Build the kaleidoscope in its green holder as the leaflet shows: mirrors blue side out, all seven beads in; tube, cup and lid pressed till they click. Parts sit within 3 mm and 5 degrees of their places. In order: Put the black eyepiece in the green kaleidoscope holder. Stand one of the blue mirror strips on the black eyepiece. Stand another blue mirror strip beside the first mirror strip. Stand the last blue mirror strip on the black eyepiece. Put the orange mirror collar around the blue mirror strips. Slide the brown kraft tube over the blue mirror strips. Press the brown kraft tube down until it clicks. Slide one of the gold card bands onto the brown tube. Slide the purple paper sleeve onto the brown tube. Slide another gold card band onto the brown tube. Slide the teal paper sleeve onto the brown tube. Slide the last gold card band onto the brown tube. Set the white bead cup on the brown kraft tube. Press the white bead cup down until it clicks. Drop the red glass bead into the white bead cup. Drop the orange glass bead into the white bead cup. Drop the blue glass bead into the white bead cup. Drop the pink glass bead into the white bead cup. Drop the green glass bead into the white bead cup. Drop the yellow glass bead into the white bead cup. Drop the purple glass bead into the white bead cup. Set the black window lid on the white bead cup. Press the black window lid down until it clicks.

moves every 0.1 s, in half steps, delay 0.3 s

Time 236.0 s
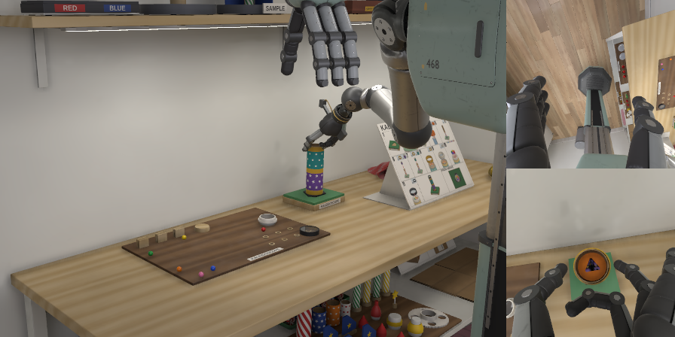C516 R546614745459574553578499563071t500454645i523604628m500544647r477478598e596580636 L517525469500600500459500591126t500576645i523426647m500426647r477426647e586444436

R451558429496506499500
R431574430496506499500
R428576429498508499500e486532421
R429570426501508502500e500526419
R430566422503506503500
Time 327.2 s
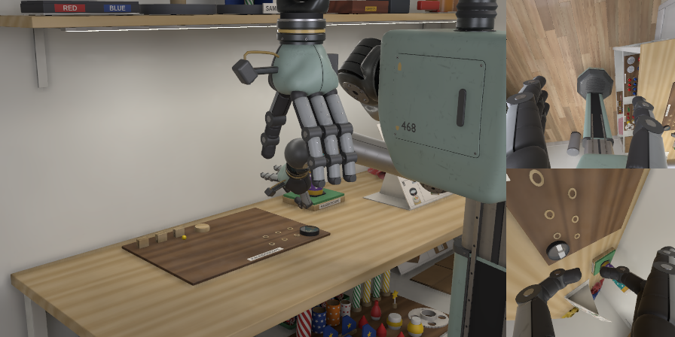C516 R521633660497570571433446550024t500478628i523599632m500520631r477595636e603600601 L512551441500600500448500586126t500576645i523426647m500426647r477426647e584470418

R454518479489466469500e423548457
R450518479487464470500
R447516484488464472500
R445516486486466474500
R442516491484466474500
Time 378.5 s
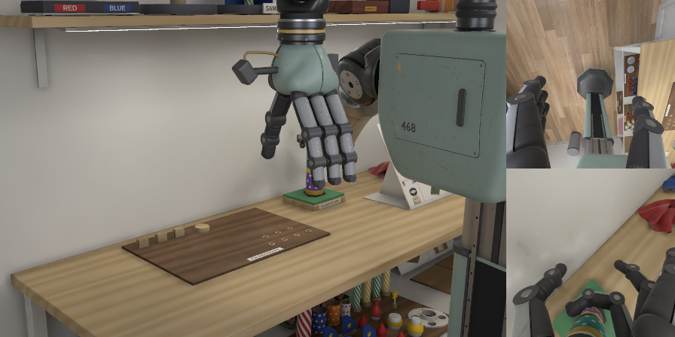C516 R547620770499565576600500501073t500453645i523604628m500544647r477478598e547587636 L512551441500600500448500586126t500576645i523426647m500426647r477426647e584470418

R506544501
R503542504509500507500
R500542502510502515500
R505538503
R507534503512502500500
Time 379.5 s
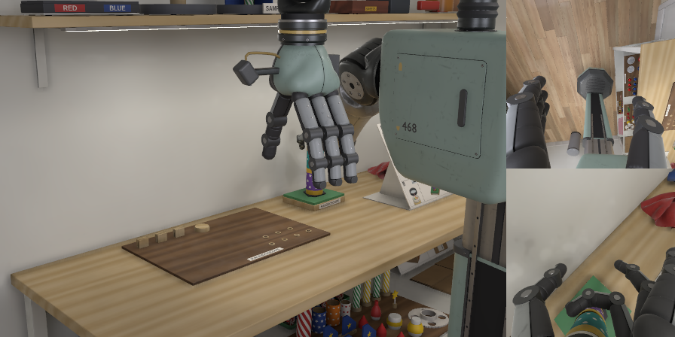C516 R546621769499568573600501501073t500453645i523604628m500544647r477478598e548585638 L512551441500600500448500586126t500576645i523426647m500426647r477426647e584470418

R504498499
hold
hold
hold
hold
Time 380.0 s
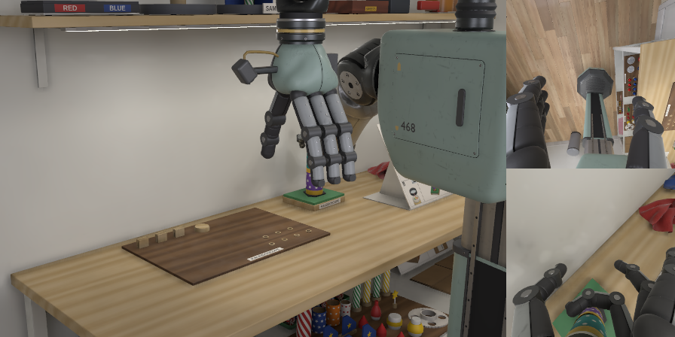C516 R547620770499566575600500501073t500453645i523604628m500544647r477478598e548587636 L512551441500600500448500586126t500576645i523426647m500426647r477426647e584470418

R504502499
hold
hold
hold
R504474499
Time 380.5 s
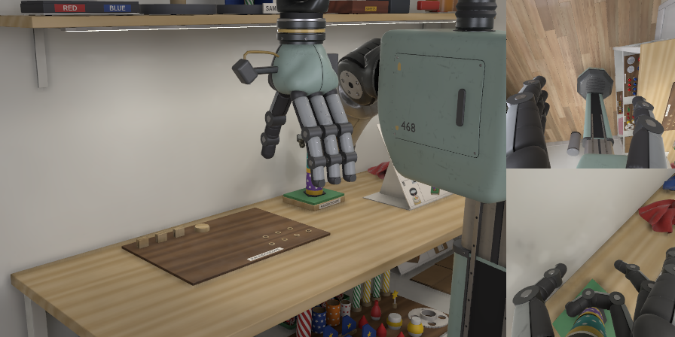C516 R547620770499565576600500501073t500453645i523604628m500544647r477478598e548587636 L512551441500600500448500586126t500576645i523426647m500426647r477426647e584470418

R504444499
R504418497
R504414487
R503424455
R504442420
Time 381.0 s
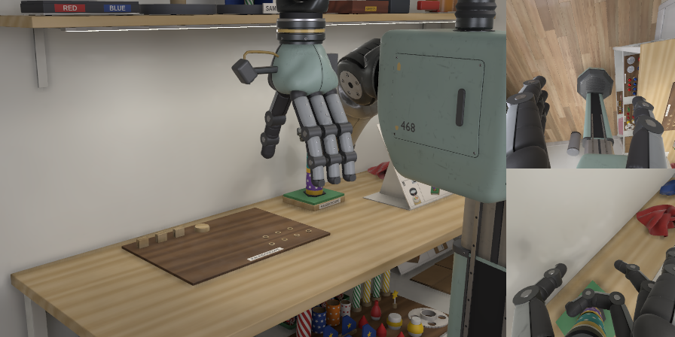C516 R547613770499565576600500501073t500453645i523604628m500544647r477478598e547587636 L512551442500600500448500586126t500576645i523426647m500426647r477426647e584470418

R503454402
R503460398
R502468411
R503476429
R504488461
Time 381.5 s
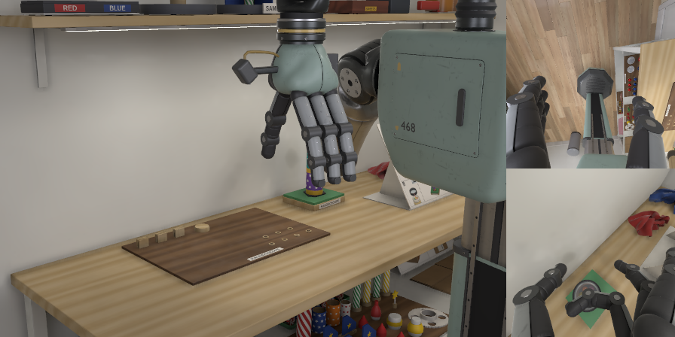C516 R547595752499564577600500501073t500453645i523604628m500544647r477478598e548596629 L512551441500600500448500586126t500576645i523426647m500426647r477426647e584470418

R502496488
hold
hold
hold
hold
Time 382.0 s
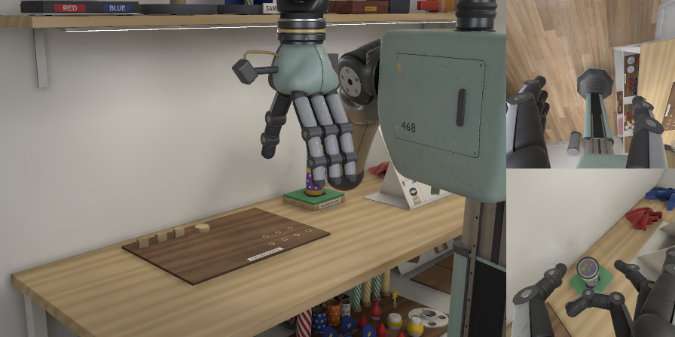C516 R547590740499564577600500501073t500453645i523604628m500544647r477478598e551603622 L512551441500600500448500586126t500576645i523426647m500426647r477426647e584470418

hold
hold
hold
hold
hold
hold
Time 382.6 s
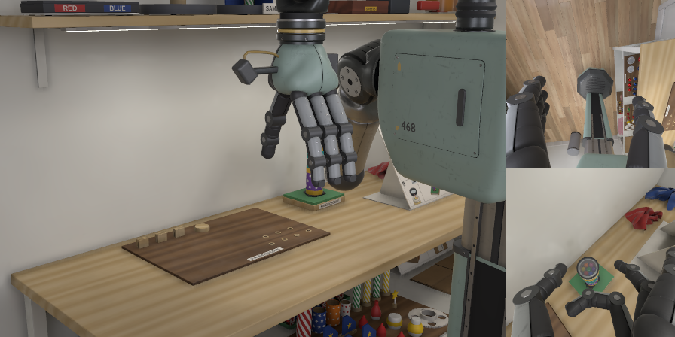C516 R547591740499564576600500501073t500453645i523604628m500544647r477478598e551603622 L512551441500600500448500586126t500576645i523426647m500426647r477426647e584470418

hold
hold
hold
hold
hold
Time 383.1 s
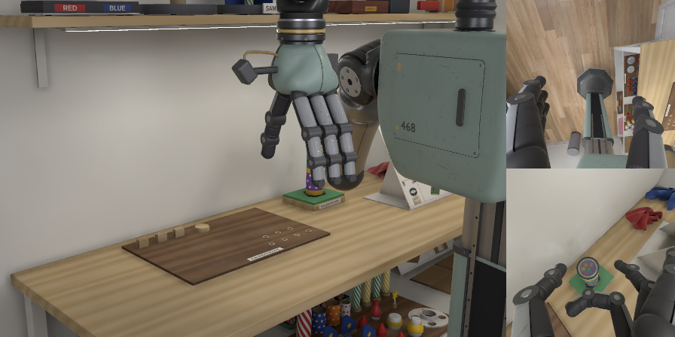C516 R547591740500564576600500501073t500453645i523604628m500544647r477478598e551603622 L512551441500600500448500586126t500576645i523426647m500426647r477426647e584470418

hold
hold
hold
hold
hold
hold
hold
hold
hold
hold
hold
hold
R504498499
done
